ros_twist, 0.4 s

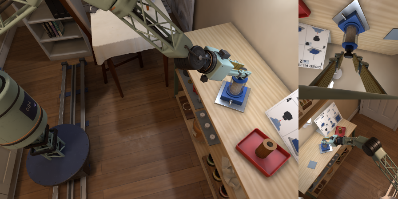R 1207 -182 207, 82 12 -56, -14 99 0, 41. Camera 729 -718 887, 4 59 -81, 97 -21 -11

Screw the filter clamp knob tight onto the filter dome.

twist: {linear: {x: 0.035, y: -0.005, z: 0.004}, angular: {x: 0.00, y: 0.00, z: 0.00}}
gripper: {position: 0.041}
